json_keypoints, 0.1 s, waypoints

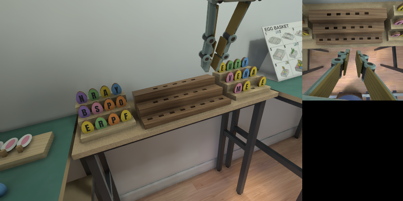R 741 -65 1027, 33 -1 -94, -16 -99 -5, 20. Base. Camera 370 234 1144, 86 -24 -44, -32 -94 -11
{"arm": {"points": [700.9, -64.1, 1140.5, 743.9, -45.7, 1028.1, 737.4, -85.1, 1026.3]}, "base": [0.0, 0.0, 0.000]}

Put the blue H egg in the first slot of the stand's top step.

{"arm": {"points": [740.9, -123.0, 1142.0, 781.5, -111.5, 1027.9, 763.8, -147.2, 1025.0]}, "base": [0.0, 0.5, 0.000]}
